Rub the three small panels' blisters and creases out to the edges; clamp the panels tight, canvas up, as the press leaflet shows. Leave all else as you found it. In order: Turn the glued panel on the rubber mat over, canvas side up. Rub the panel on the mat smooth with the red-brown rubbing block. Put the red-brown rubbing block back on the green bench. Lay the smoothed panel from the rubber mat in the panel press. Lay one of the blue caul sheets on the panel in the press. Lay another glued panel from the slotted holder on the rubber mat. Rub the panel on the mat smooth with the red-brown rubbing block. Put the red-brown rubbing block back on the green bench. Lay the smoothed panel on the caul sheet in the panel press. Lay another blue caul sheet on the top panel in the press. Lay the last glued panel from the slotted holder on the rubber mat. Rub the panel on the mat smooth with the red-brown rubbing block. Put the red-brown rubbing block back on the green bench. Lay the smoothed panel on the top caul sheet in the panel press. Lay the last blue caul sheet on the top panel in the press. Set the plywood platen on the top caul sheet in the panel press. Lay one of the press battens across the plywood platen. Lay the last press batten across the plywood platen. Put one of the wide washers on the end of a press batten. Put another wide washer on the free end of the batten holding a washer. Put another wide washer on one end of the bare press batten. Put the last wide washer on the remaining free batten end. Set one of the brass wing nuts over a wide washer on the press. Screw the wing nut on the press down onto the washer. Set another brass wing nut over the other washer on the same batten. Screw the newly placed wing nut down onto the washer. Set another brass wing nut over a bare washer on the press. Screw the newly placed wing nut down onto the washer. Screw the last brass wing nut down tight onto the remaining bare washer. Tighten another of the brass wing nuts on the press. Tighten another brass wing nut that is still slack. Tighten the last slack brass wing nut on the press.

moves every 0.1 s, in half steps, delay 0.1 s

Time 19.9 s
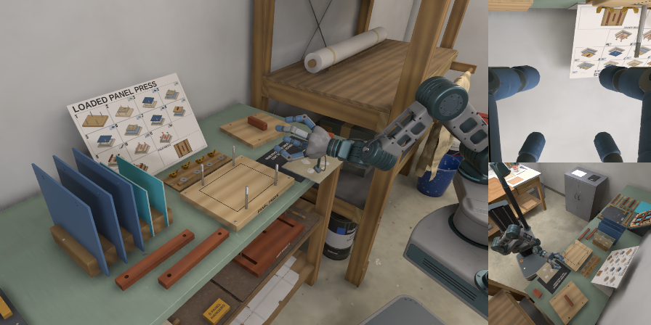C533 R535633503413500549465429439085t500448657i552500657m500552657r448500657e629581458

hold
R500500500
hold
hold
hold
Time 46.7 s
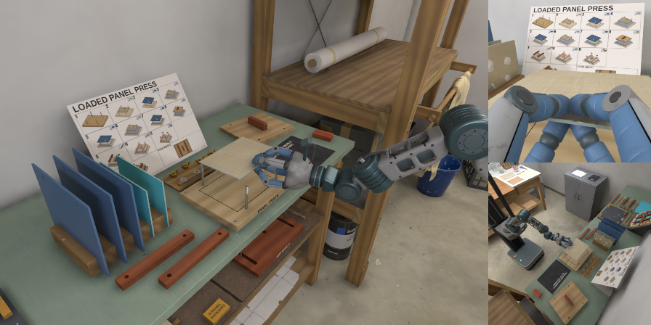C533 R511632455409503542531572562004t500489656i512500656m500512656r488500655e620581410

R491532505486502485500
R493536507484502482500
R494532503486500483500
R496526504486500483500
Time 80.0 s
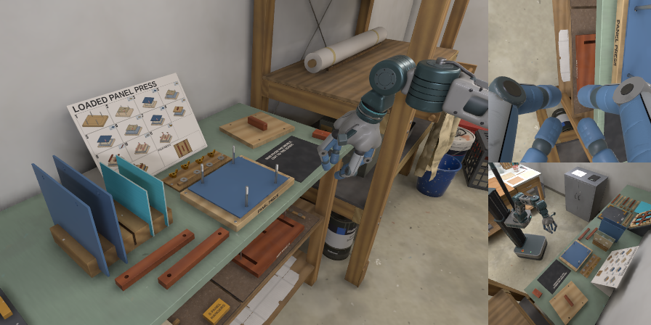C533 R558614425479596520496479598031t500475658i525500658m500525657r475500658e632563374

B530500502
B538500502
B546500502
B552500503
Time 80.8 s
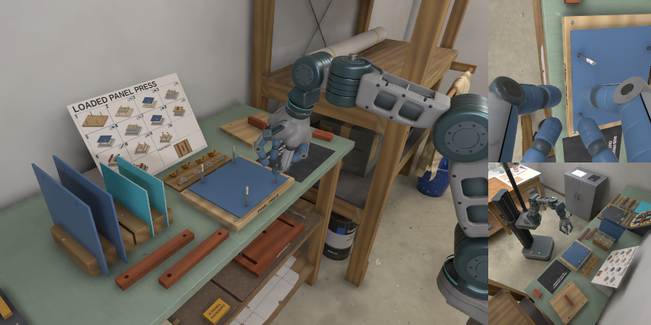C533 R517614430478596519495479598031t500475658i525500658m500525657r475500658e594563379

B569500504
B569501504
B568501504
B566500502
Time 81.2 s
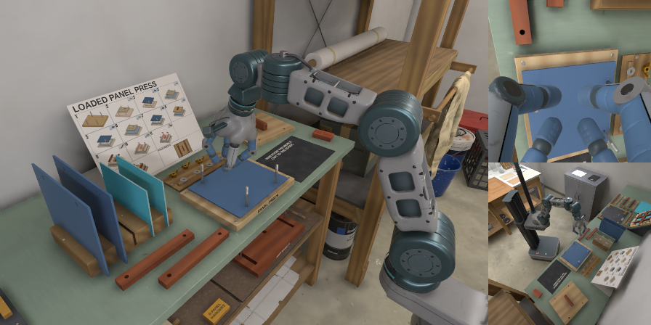C533 R481614432478596519493479598031t500475658i525500658m500525657r475500658e556563382

B564500500
B560500502
B555500503
B549500502
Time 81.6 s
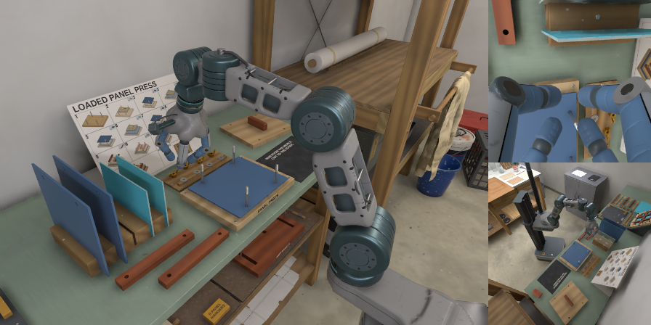C533 R454614435478596519493479598031t500475658i525500658m500525657r475500658e529563385

B542500502
B534500502
B527500502
B519500501
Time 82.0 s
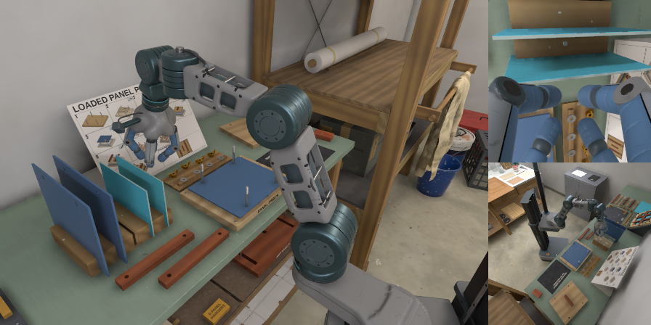C533 R438614436478596519492479598031t500475658i525500658m500525657r475500658e513563387

B510500500
hold
hold
hold
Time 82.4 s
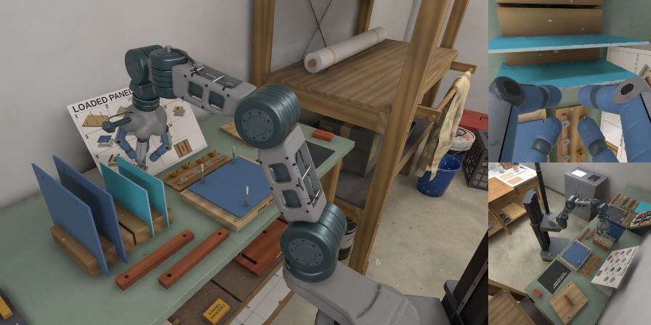C533 R435614436478596519492479597031t500475658i525500658m500525657r475500658e510563387

hold
hold
hold
R486520500
R473542501500498503500
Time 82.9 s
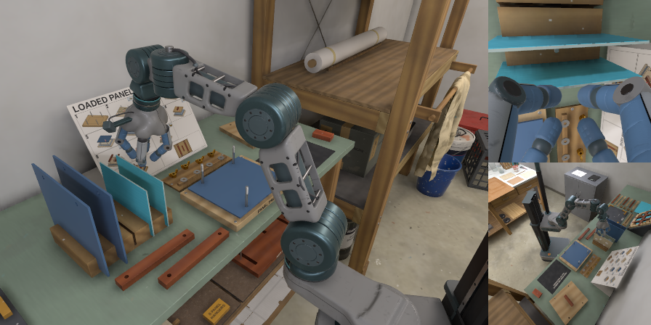C533 R435614436478596519492479597031t500475658i525500658m500525657r475500658e510563387

R473556506
R483554511t500505500i494500500m500496501r506500500
R490540507
R494522503500500500500t500505500i494500500m500495500r506500500
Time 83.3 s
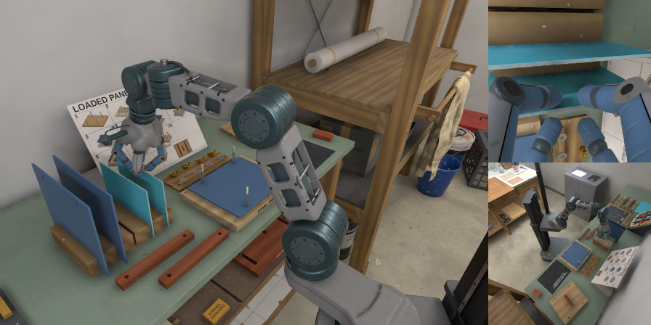C533 R430625437477596518492479597027t500478658i522500658m500524658r478500658e508565390

R499508501t500505500i494500500m500494500r506500500
Rt500505500i494500500m500494500r506500500
Rt500505500i494500500m500494500r506500500
Rt500506500i494500500m500494500r506500500
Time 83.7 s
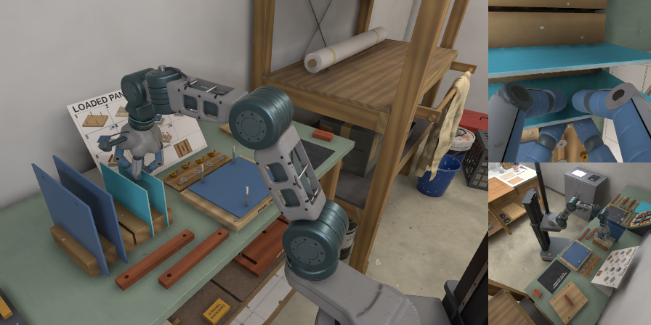C533 R430627437477596519492479597014t500484658i515500658m500517658r484500658e507565390

Rt500506499i499500499m500494499r501500499
Rt500505498i492500496m500493497r508500496
Rt500513492i478500487m500480488r522500487
Rt500520486i467500477m500469478r534500477
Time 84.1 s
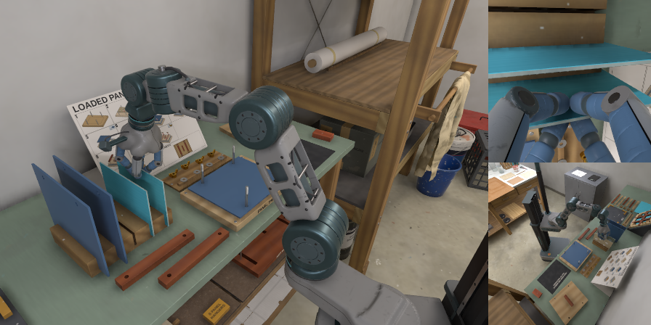C533 R430627437477596519492479597007t500488658i512500658m500513658r487500658e507565390

Rt500523484i465500473m500466474r536500473
Rt500522485i466500474
R500500500t500521486
R500484500m500468476r534500474
R500454500
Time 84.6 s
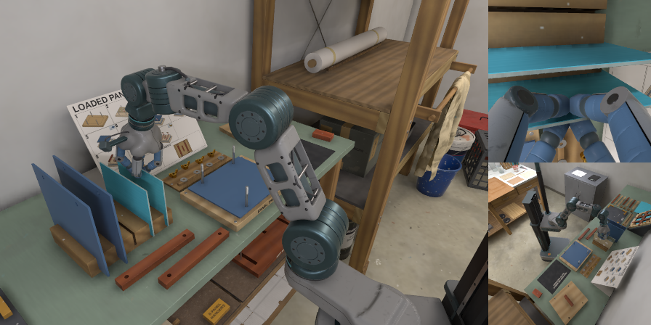C533 R430627437477596519492479597004t500489656i511500657m500512657r488500657e507565390

R501430499
R503424497
R520440484
R548464461
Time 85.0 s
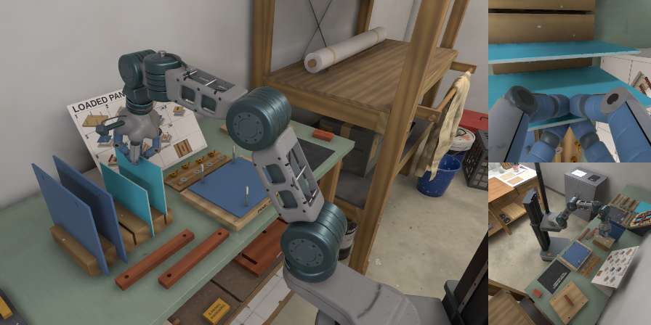C533 R430614437477596518492479597004t500489656i511500657m500512657r488500657e507565388

R573482440
R584492432
R577492436499498499500
R564484448500494497500
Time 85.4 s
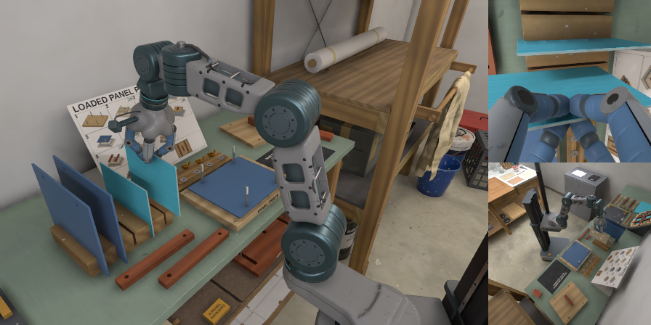C533 R445610425476595519492479597004t500489656i511500657m500512657r488500657e525557378

R542454474503480497500
R514416506504458496500
R499414523504456496500
R497454520502476496500
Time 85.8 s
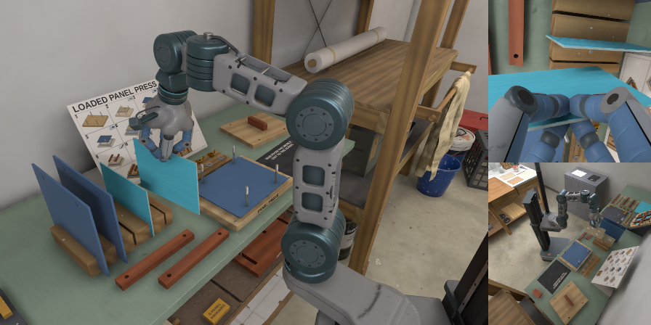C533 R452598422474595517473476593004t500489656i511500657m500512657r488500657e528557377

R497486506500492497500
hold
hold
hold
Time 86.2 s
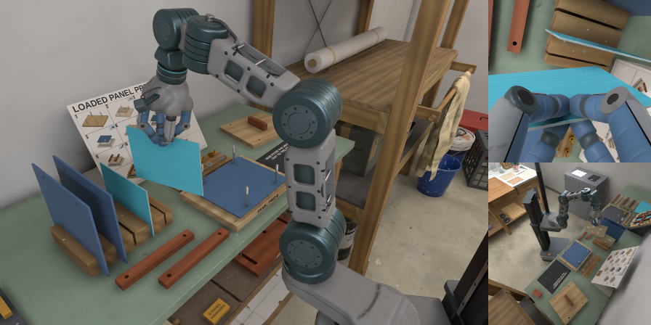C533 R452594423475596515466477591004t500489656i511500657m500512657r488500657e526557378

R500500500
B498500499
B490500495
B480500488
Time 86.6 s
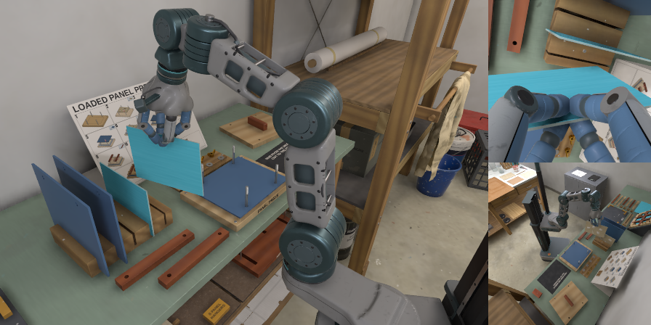C533 R452594423475596515466477591004t500489656i511500657m500512657r488500657e526557378

B469501480
B459501474
R504498502 B451501471
R503498500501500501500 B445502468
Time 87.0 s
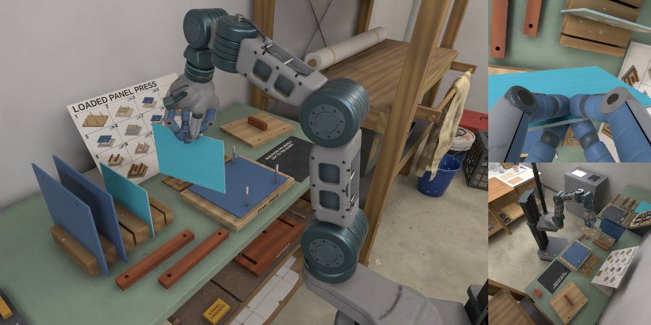C533 R473595429476596517472477593004t500489656i511500657m500512657r488500657e547557379

B440502463
B436502462
B434502462
R501498499 B434503461
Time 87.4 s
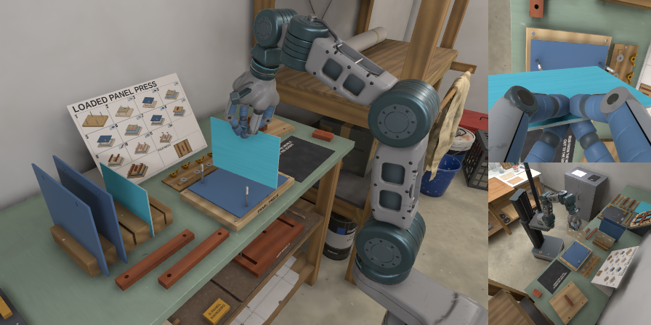C533 R505595436477595520481476595004t500489656i511500657m500512657r488500657e571557379

B436502462
B439502466
B445502469
B452502471
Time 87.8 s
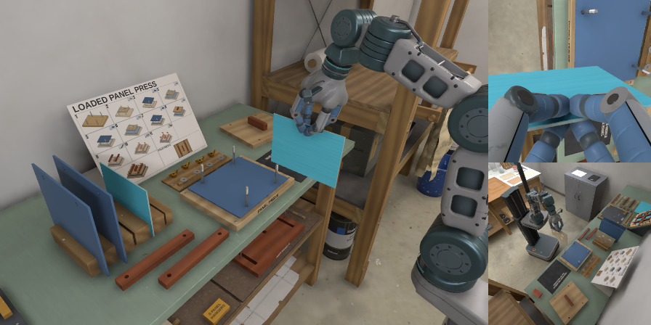C533 R549594439480595522494476597004t500489656i511500657m500512657r488500657e610557374

B460501477
Ri467500475m499467475 B469501484
R496500498 B480501489
B490500494
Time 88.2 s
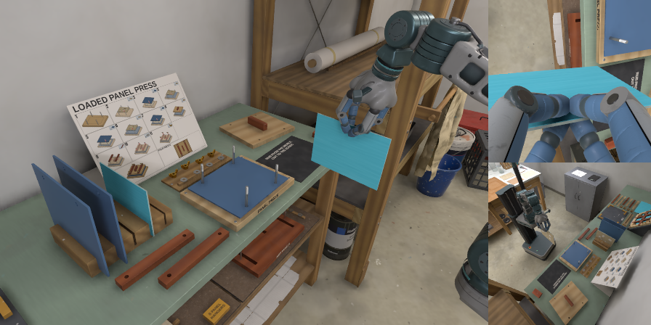C533 R571594439481595524500476597004t500489656i511500657m500512657r488500657e625557370

hold
hold
hold
hold
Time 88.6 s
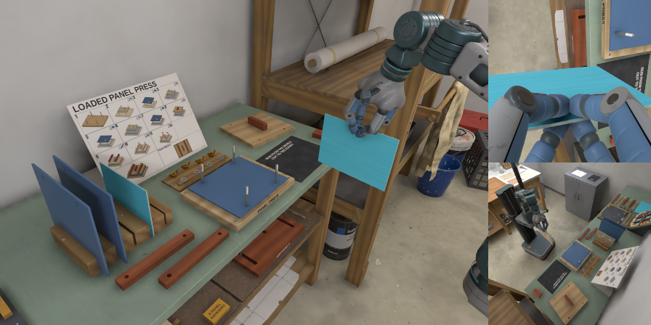C533 R573594439482595524501476597004t500489656i511500657m500512657r488500657e626557370

hold
hold
R502512514506476495500
R505526528515454489500
R507534537519444488500
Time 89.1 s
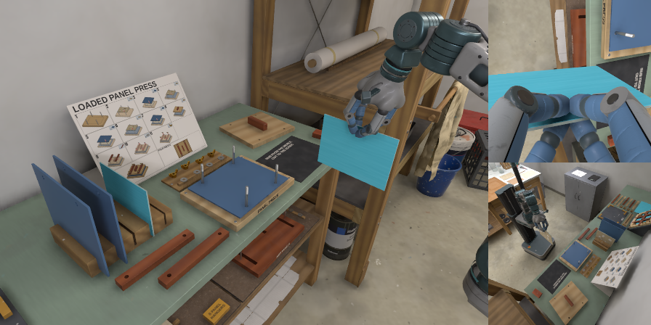C533 R573596441482595525489473596004t500489656i511500657m500512657r488500657e627557371

R504534537520444489500
R504536537522444491500
R507538540524444494500
R506538538527444497500
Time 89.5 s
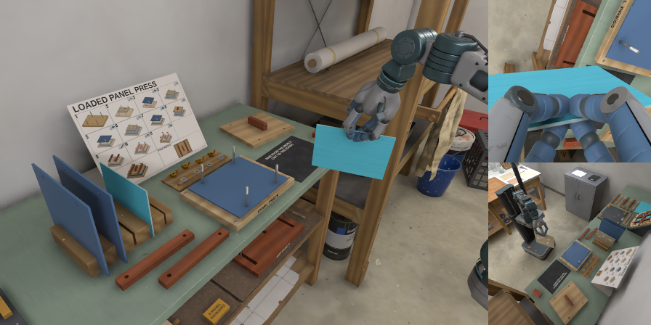C533 R574604449477592531451462578004t500489656i511500657m500512657r488500657e632557372

R507538540528446498500
R509540541530448500500
R508542544531448504500
R510544546534450510500
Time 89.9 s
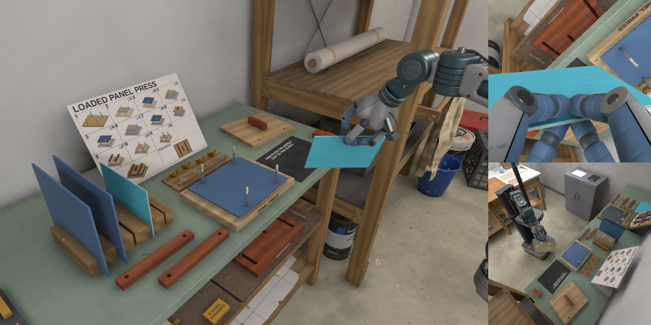C533 R575612458465586538425450544004t500489656i511500657m500512657r488500657e639557374

R511546550535452511500
R511548550536454515500t500520487m499467475r535500473
R511550553536456518500
R512554554537460522500
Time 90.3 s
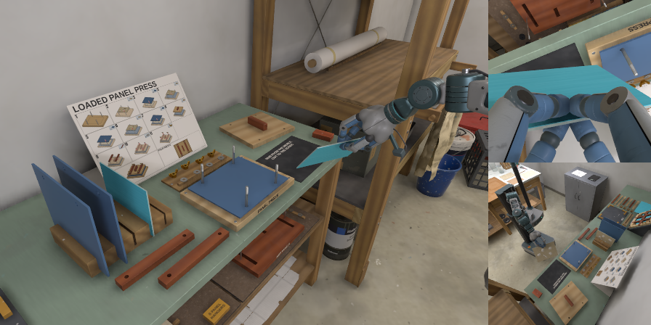C533 R575622468444571542422437502004t500489656i511500657m500512657r488500657e645558382

R511556558537464525500
R511558558537468531500
R514560558536472532500
R514562556533478532500
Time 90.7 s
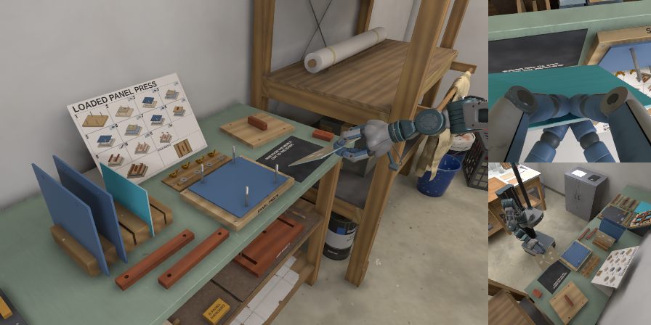C533 R576632479424551540436429470004t500489656i511500657m500512657r488500657e650564398

R510562551530484532500
R508560547529488533500
R508558544527492532500
R510556543526494531500
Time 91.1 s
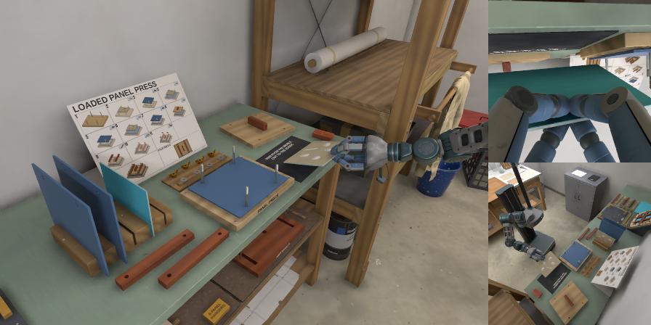C533 R578645490409520537461427444004t500489656i511500657m500512657r488500657e658592425

R506550538523496528500
R504532521515500519500
R501512507505500509500
hold
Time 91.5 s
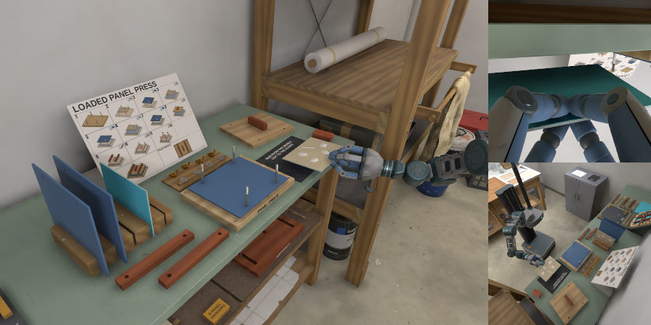C533 R579653497407501537474429434004t500489656i511500657m500512657r488500657e659612432

R500502500
hold
Ri467500476m499467475
Rm499467475
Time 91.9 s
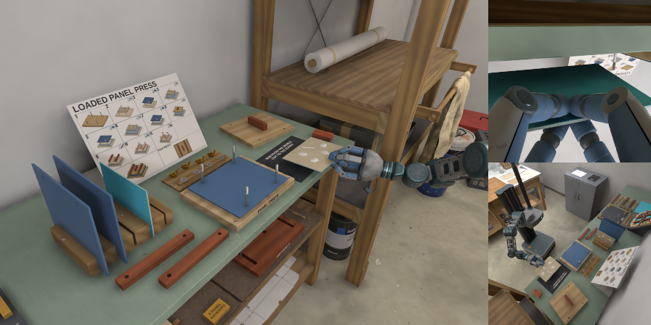C533 R579653497407500537474429434004t500489656i511500657m500512657r488500657e659612432

R501498499m499467475
Rm499467475
Rm499467475
Rm499467475
Rm499467475
Rm499467475
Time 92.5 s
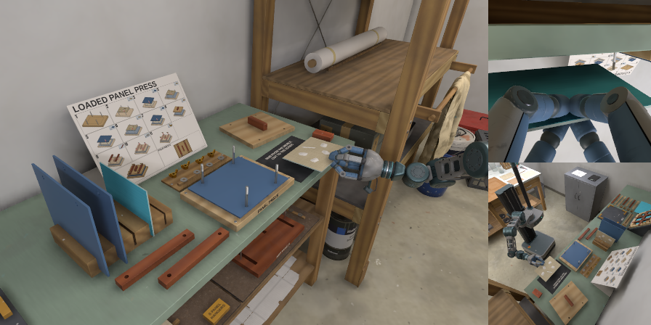C533 R579653497407500537474429434004t500489656i511500657m500512657r488500657e659612432

R501512501m499467475
R503534506503502500500m499467475
R501546507m499467475
R501546504503500500500m499467474
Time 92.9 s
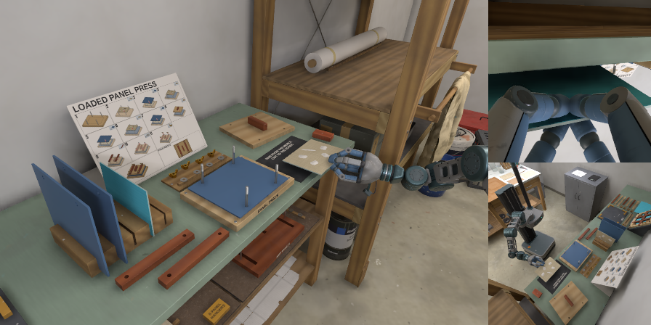C533 R579659498407500537473430434004t500489656i511500657m500512657r488500657e659617433

R500538500t500510494i482500490m499482489r520500488
R499528499500500500500t500501500i500500501m500500501r499500500
R499516499t500498500i502500500m500502500r498500500
R500508500t500496500i504500500m500504500r496500500
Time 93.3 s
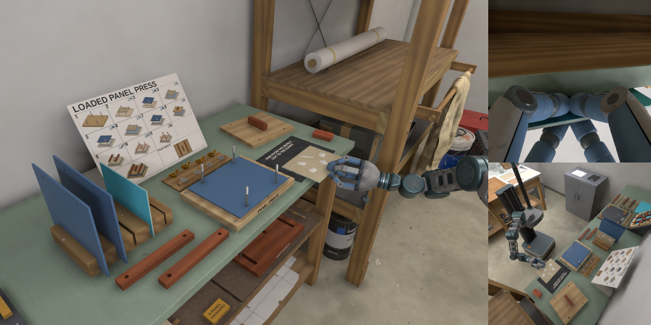C533 R579665498407500537474430433007t500487657i512500658m500514658r487500658e659623433

Rt500490499i511500499m500510499r490500499
Rt500488500i513500499m500512499r488500499
Rt500491501i510500500
Rt500497501i504500500m500504500r496500500
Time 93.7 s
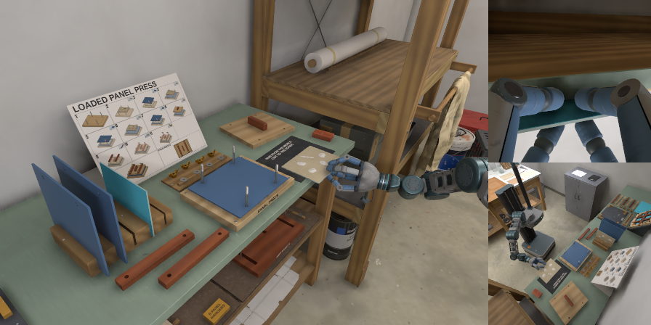C533 R579665498407500537474430433030t500475657i524500657m500525657r475500657e659624433

Rm500500501r500500501
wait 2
R524498491m500499500
R546494482
R550476480
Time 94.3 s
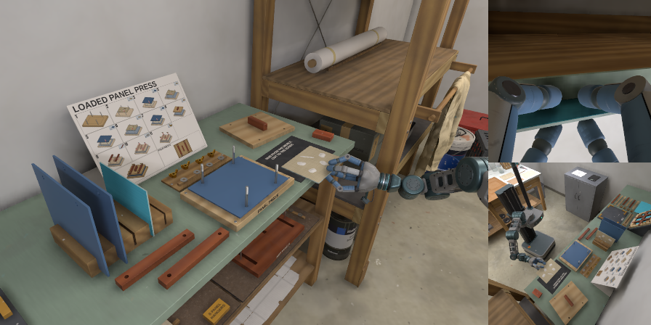C533 R582665497407500537473430434030t500476657i525500657m500525658r475500658e663622433

R532456484
R513434491499498499500
R504422496493500496500t500494500i506500500m500506500r494500500
R502436493475502485500t500482500i518500500m500518500r482500500
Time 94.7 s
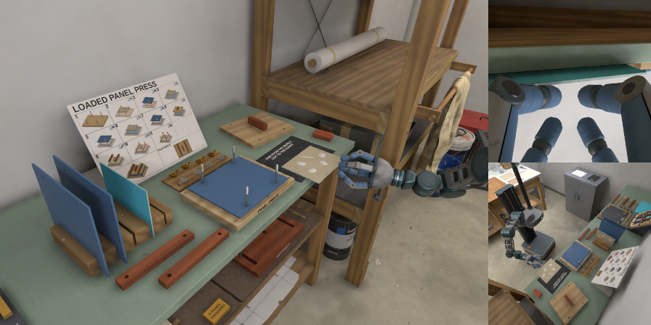C533 R589655494407501537473430434030t500475657i525500657m500525658r475500658e666608431

R500462489456504476500t500475500i527500500m500527500r473500500
R501482483443508468500t500478500i522500500
R501492483436512464500
R501494483433518461500t500495500
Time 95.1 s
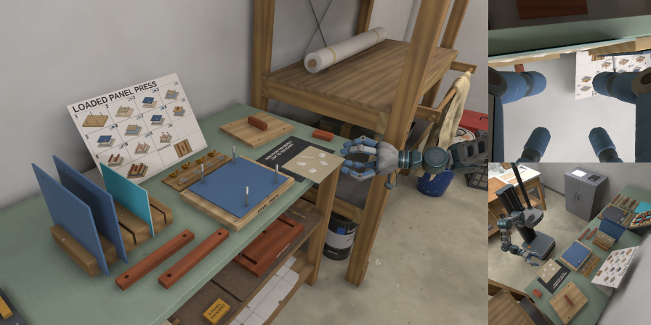C533 R589648492410525537460420456076t500452658i547500658m500547658r453500658e664589424

R499496484435524460500
R496496484439528458500e452454457
R496496484443532460500
R499496484449536460500
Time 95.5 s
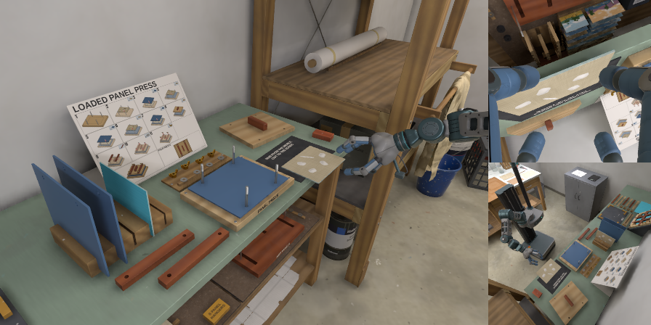C533 R589649487432568527431428508086t500447658i552500657m500552658r448500658e652573411

R496496484453538459500
R493498484458538458500
R495500486460540458500
R495502486465544456500
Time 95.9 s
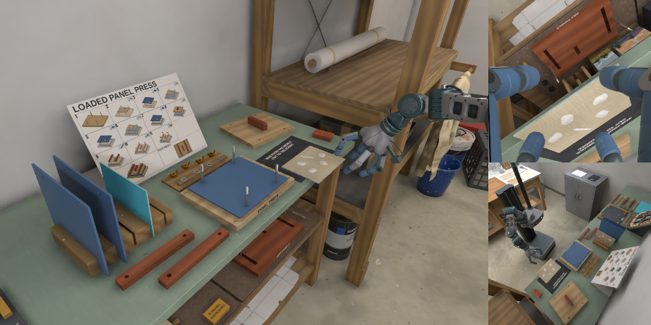C533 R590648484457589518423454544086t500447658i552500657m500552658r448500658e643572409

R495500486469546455500
R495500486474542458500
R495502486480534464500
R495502491489520477500
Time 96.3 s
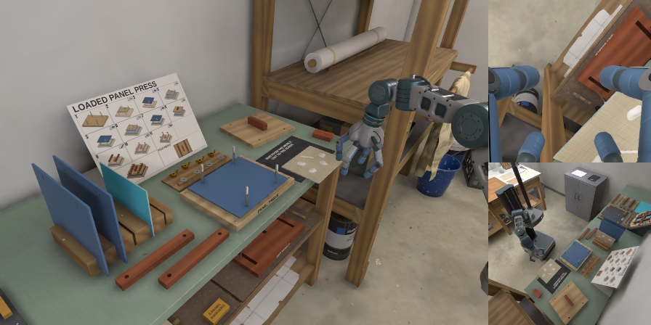C533 R591648480493600503436493576086t500447658i552500657m500552658r447500658e624580413

hold
R500502500500500497500
hold
hold
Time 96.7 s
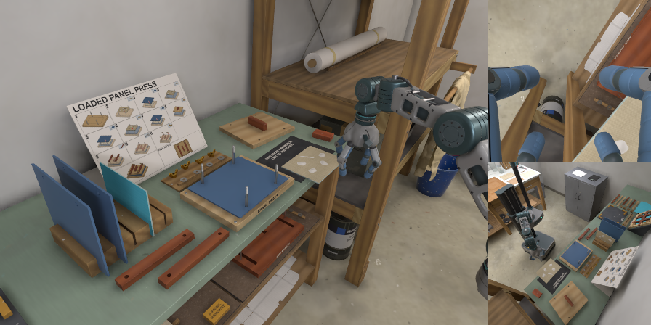C533 R591649479500600500440500580086t500447658i552500657m500552658r447500658e621582413

hold
R500500500500500500500
B505500498
B514500493
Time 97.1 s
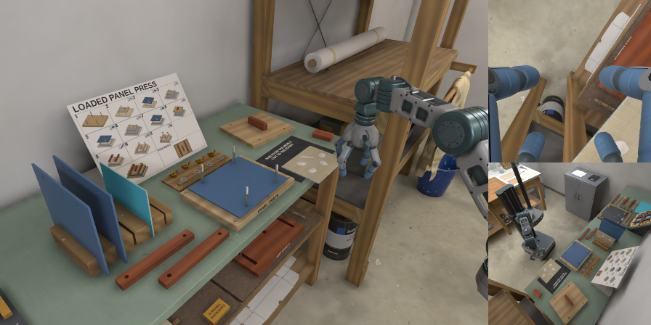C533 R591649479500600500440500580086t500447658i552500657m500552658r447500658e620582414

B524500486
B532499480
B540499475
R503502503 B548499472
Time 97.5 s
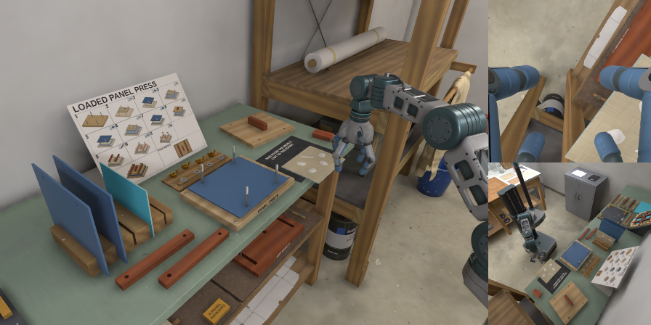C533 R589649488500600500444500583086t500447658i552500657m500552658r447500658e614582423

R500502503 B555499469
B560498465
B564498462
B567498461
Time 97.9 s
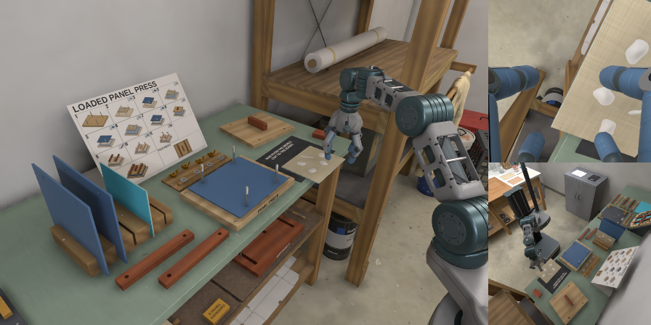C533 R585649508500600500453500588086t500447658i552500657m500552658r447500658e603582441

B568497461
R500500500 B567497460
B564498463
B561498466
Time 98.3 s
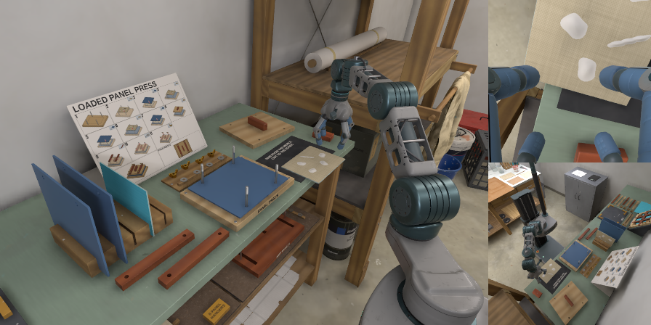C533 R583649532500600500464500593086t500447658i552500657m500552658r447500658e593582463

B557498467
B552498469
B545499475
B536499480
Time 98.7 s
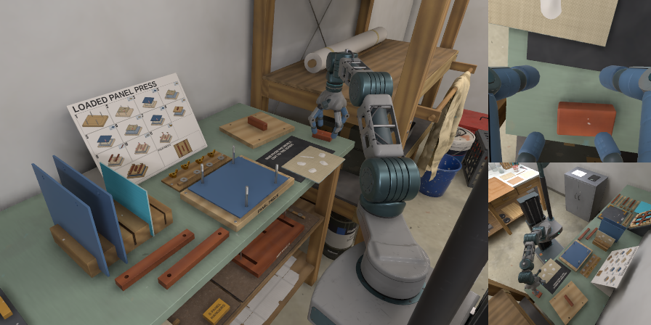C533 R584649552500600500474500596086t500447658i552500657m500552658r447500658e587582481

R499498499 B527499484
R499498499 B518499489
B509499496
hold
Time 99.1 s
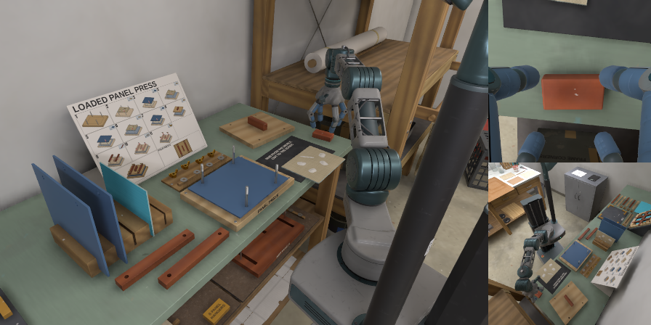C533 R584649560500600500478500597086t500447658i552500657m500552658r447500658e585582488

hold
hold
hold
hold
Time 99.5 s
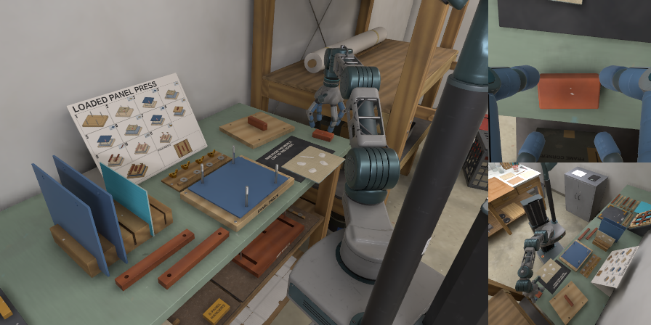C533 R584649560500600500477500597086t500447658i552500657m500552658r447500658e584582488

R503522497 B500500500
R504544499
R504554499
R503548500t500506500i494500500m500494500r506500500
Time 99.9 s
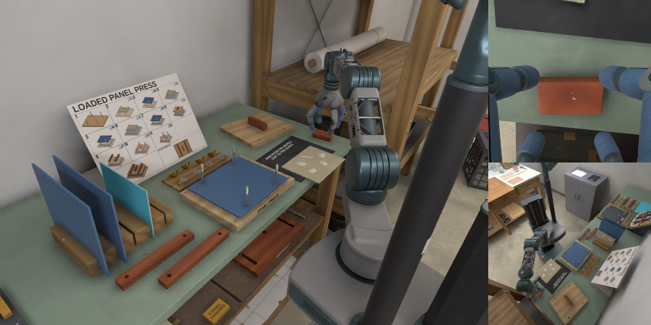C533 R584655560500600500477500597086t500447658i552500657m500552658r447500658e585583489

R501534499t500512500i488500500m500488500r512500500
R500520500t500512500i488500500m500488500r513500500
R500508500t500511500i489500500m500488500r512500500
Rt500506498i490500497m500490497r511500497
